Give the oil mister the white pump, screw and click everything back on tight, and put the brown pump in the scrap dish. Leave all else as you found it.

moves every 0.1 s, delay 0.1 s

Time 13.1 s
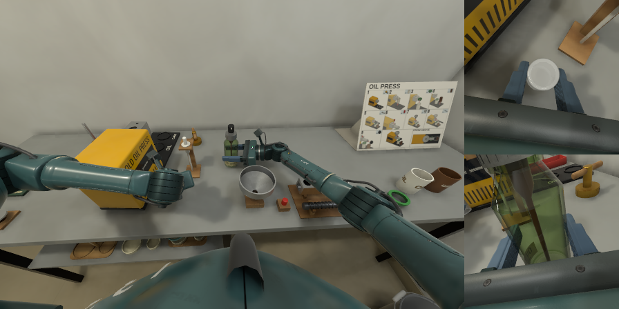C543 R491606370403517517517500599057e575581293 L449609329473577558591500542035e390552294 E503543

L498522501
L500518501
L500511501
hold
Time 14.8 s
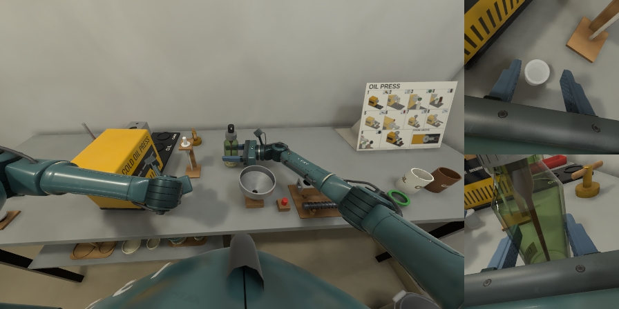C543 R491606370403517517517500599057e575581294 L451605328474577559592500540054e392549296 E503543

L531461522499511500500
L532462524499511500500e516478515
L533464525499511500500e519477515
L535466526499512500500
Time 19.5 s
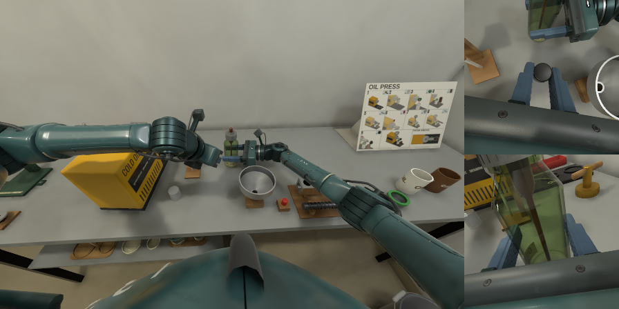C543 R491606370403516517517500599057e574581294 L486590335533578553584501446021e393545298 E503543

L514540465499516500500
L514540468499514500500
L512538473500512500500e504520499
L508532482500509500500
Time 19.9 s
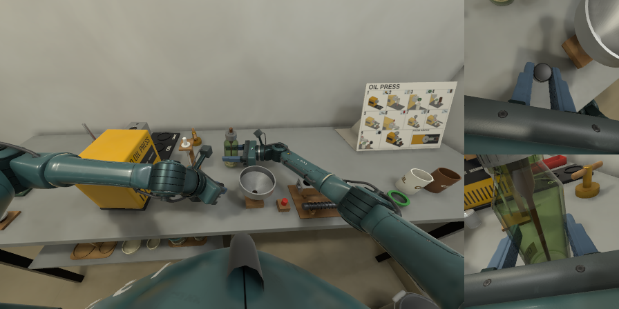C543 R491606370403516517517500599057e575581293 L492607320544579543570500428021e394555296 E503543

L504527491
L501523498
L500520501
L500512501
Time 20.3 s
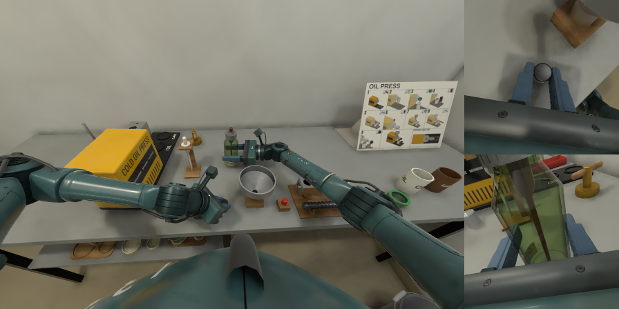C543 R491606370403516517517500599057e575581293 L494618316546579541566500425021e395560295 E503543

hold
hold
L499503500499500501538
hold
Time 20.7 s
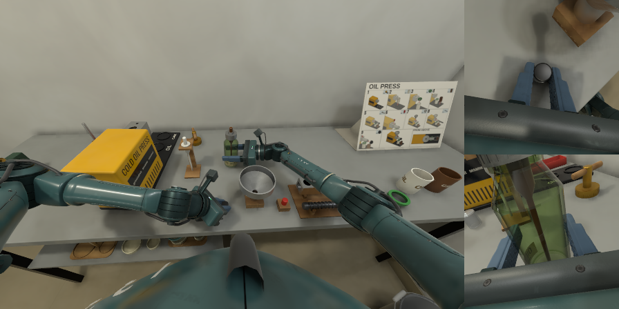C543 R491606370403516517517500599057e575581294 L494619316546579541565500424025e395561295 E503543

hold
L500501502500500500500
hold
hold
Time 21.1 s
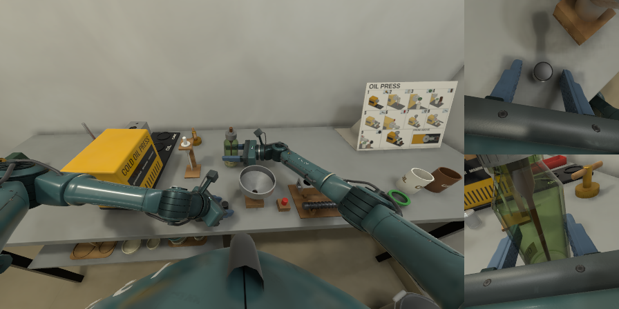C543 R491606370403516517517500599057e575581293 L494619316546579541565501424059e395561295 E503543

L499498500
L497488499
L495477498500501501500e494483501
L495470501503506505500e498473506
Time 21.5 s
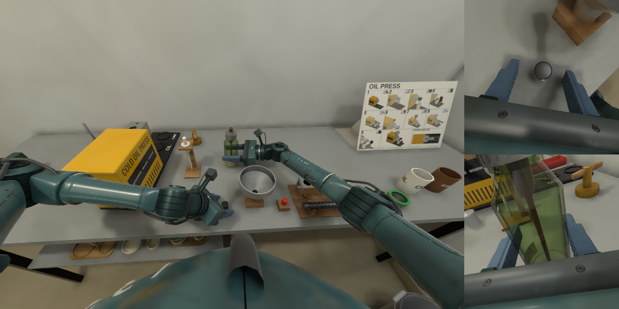C543 R491606370403516517517500599057e575581293 L493614316546579540565501424059e394558295 E503543

L496468508506512511500
L499472516509518517500
L502478521510524521500
L502481524509527523500
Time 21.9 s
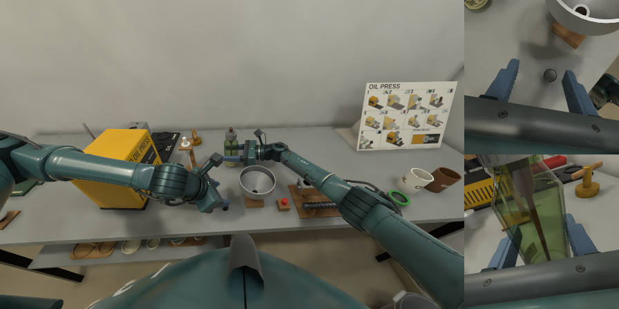C543 R491606370403516517517500599057e575581294 L492602321538584540541524412059e398543301 E503543

L502480524508528523500
L502480524507529522500
L502480524505530522500
L502480524504531521500
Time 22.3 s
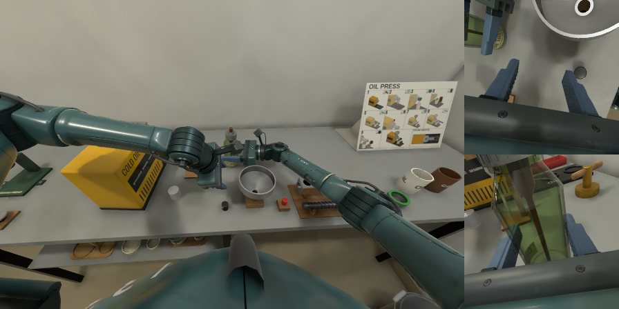C543 R491606370403516517517500599057e575581293 L493593331525590535491539408059e406529306 E503543

L503480524502531520500
L502480524501532519500
L502480524499533518500
L503480524498534516500
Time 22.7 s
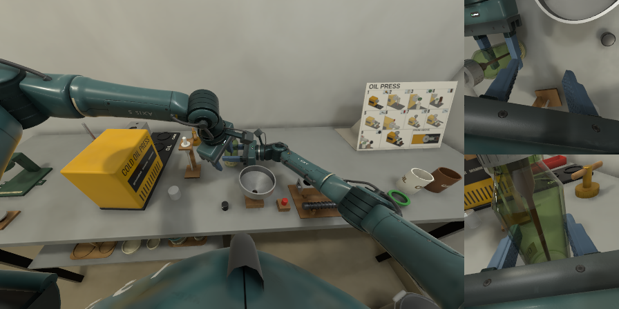C543 R491606370403516517517500599057e575581293 L494584341514595528440530426059e415521308 E503543

L503481524497534515500
L503483525496535514500
L504484526495535512500
L504486526494535510500
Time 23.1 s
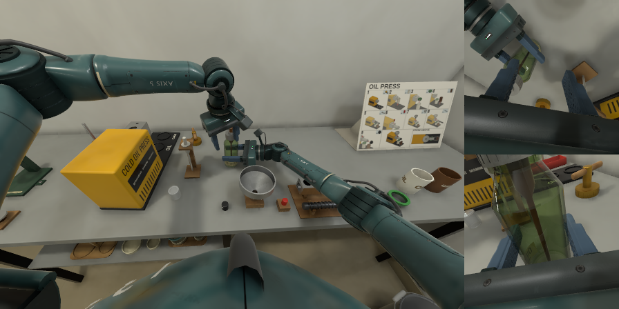C543 R491606370403516517517500599057e575581293 L495576352506598517407511465059e425518311 E503543

L504488527493536509500
L504491528493536507500
L504496528492535505500
L504505525493530503500
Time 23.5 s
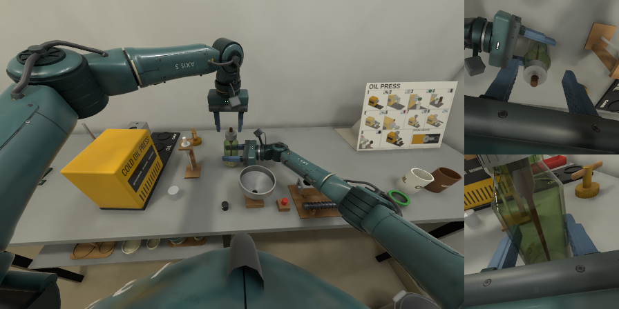C543 R491606370403516517517500599057e575581293 L497571363501600505401500516059e439521313 E503543

L503514520495522502500
L501522512498513501500
L500525506
L500525503500501500500
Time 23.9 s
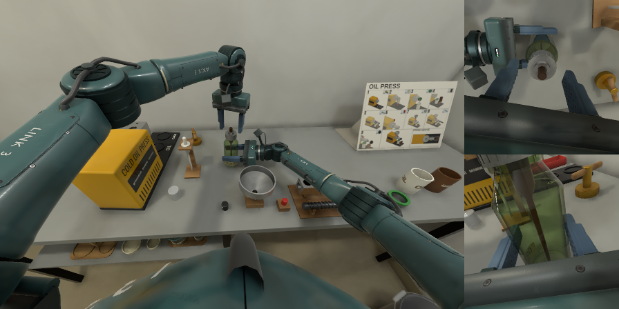C543 R491606370403516517517500599057e575581293 L498579368500600500407500537059e447527314 E503543

L500522502
L500513501
hold
hold
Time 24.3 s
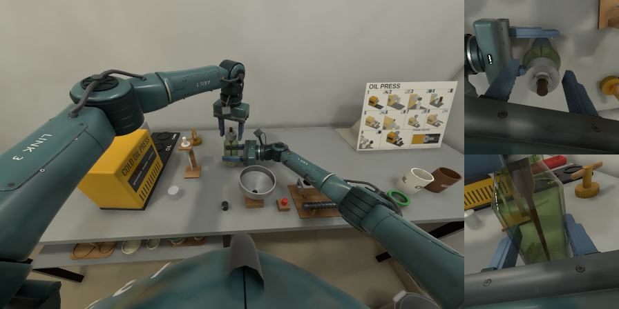C543 R491606370403516517517500599057e575581293 L498585368499600500407500537059e446530315 E503543

hold
L500501502500500500460
L500501501500500500460
L500501501500500500460
L500501501500500500460
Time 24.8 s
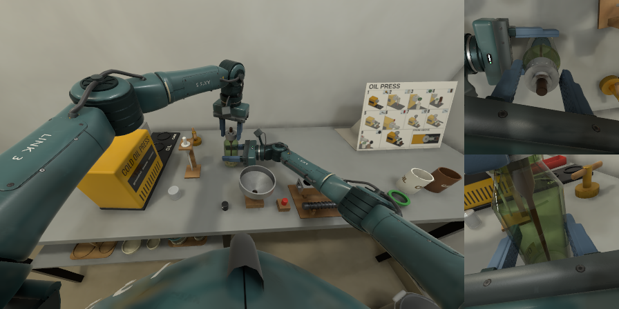C543 R491606370403516517517500599057e575581293 L498585368499600500407499537042e446530315 E503543

L501500501500500500490
L501500501500500500490
L501500501500487499490
L501500501500465500500
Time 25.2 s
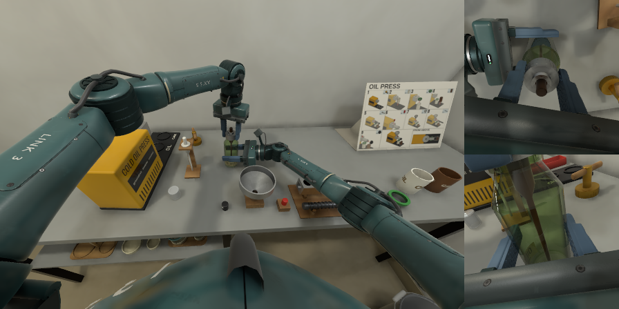C543 R491606370403516517517500599057e575581293 L498585368499600500406499535041e446530315 E503543

L501500502500449500500e501494498
L501500502501444500500
L501500502501443500500
L501500502501443500500
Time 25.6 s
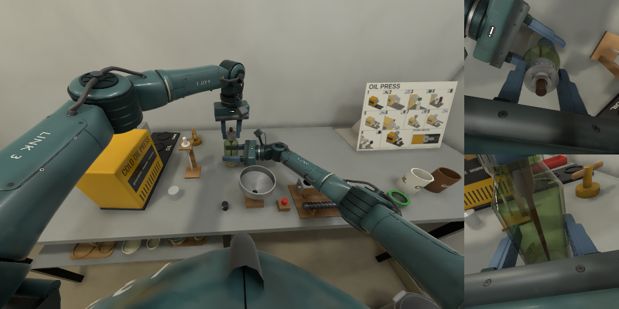C543 R491606370403516517517500599057e575581294 L498585368500600500407500464041e447528315 E503543

L501500502501444501500
L501500502501444501500
L500500502501444500500
L500500503500444500500
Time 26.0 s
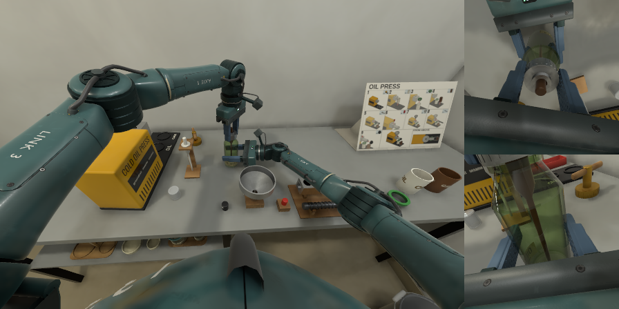C543 R491606370403516517517500599057e575581293 L499585368500600500464500407041e447527314 E503543

L500500503500443501500
L500500503501443501500
L499500502501443501500
L499500502501444501500e502493499
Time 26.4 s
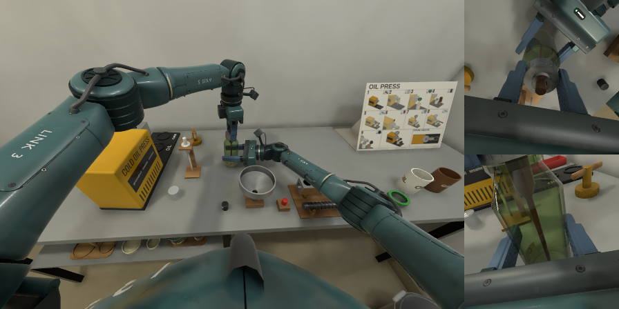C543 R491606370403516517517500599057e575581293 L499585369500600500546500411041e448526314 E503543

L499500502501444501500
L499500502501444501500
L499500502501444501500
L499500502501443501500
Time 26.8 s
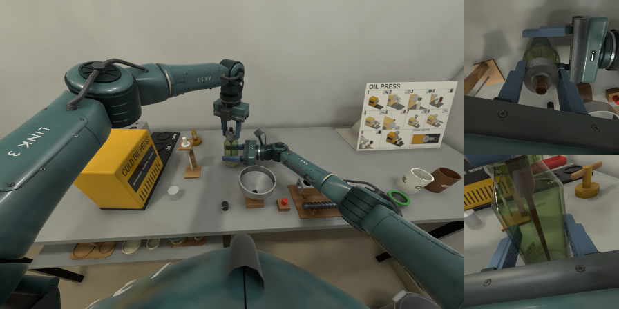C543 R491606370403516517517500598057e575581293 L498585369501600500597499474041e448524314 E503543

L499500502500443502500
L499500501500444502500
L499500501500444502500
L499500501500443501500
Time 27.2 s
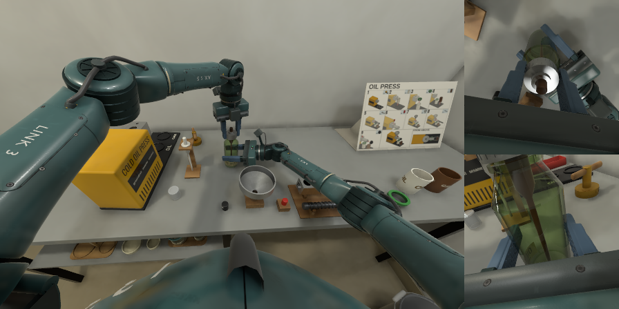C543 R491606370403516517517500598057e575581293 L498584369501600500584499555041e448523313 E503543

L499500500500443501500
L499500500500444501500e504492499
L499500500500444501500
L500500500500443501500
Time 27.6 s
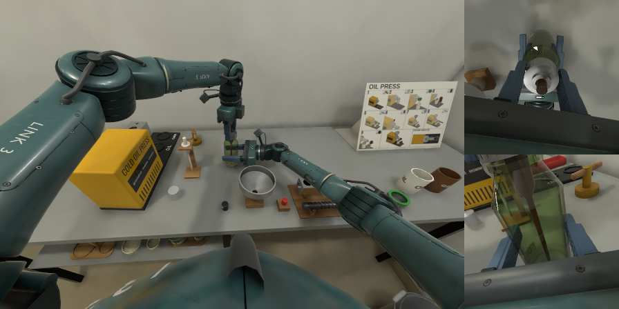C543 R491606370403516517517500598057e575581293 L498584369501600501516499599041e449520313 E503543

L500500501499456501500
L500500501499478501500
hold
hold
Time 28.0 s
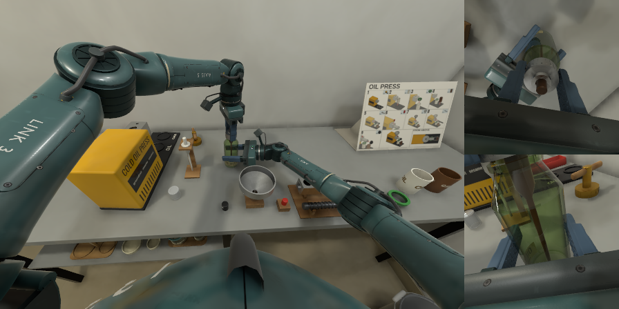C543 R491606370403516517517500598057e575581293 L498584369500600501465499594041e449519313 E503543

hold
L500501501500500500512
hold
hold
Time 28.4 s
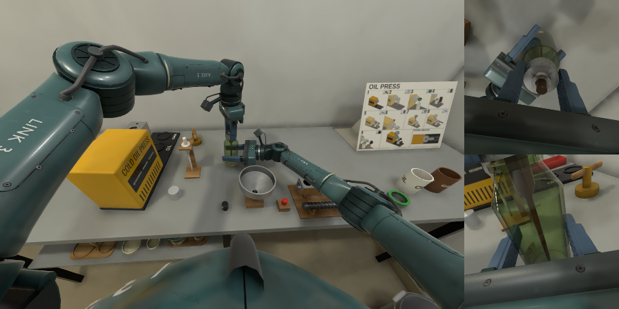C543 R491606370403516517517500598057e575581293 L498584369500600501465499594050e449519313 E503543

hold
L500501501499513500500
L500501501499535500500
L500501501499551500500
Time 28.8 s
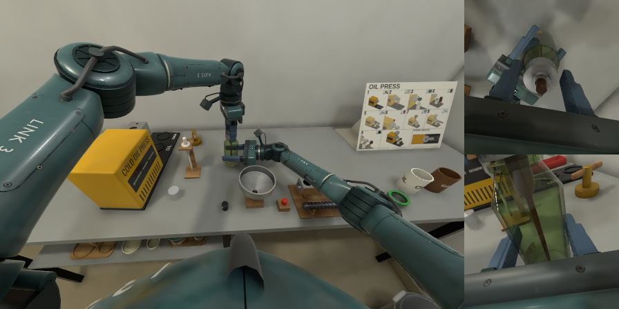C543 R491606370403516517517500598057e575581293 L498584369500600500488500599053e449520313 E503543

L500501501499556500500
L500501501500556500500
L500501501500556500500
L500501501499556500500
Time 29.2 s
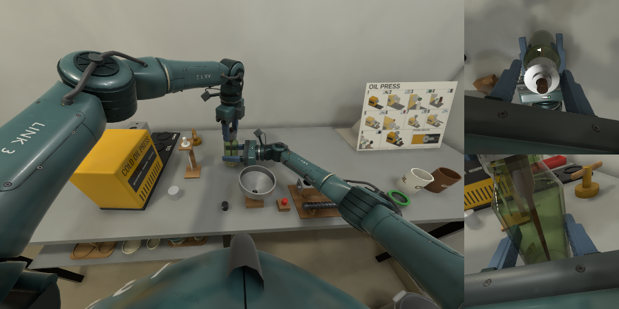C543 R491606370403516517517500598057e575581293 L498584369500600501565500576053e448522313 E503543

L500501501499557500500
L500501501499557499500
L500501501499556499500
L500501501500556500500
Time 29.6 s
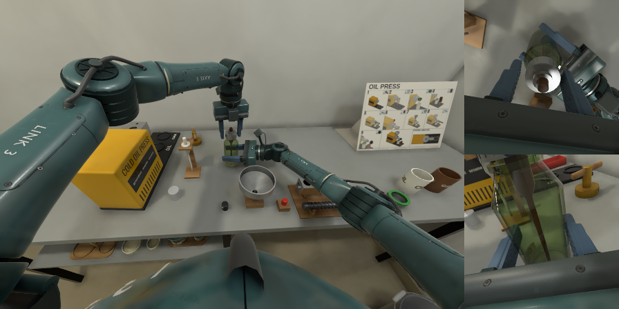C543 R491606370403516517517500598057e575581293 L498584369500600500600500502053e448524314 E503543

L500501501500556500500
L500501501499556500500e501501500
L500501502499556500500
L501501501500557499500
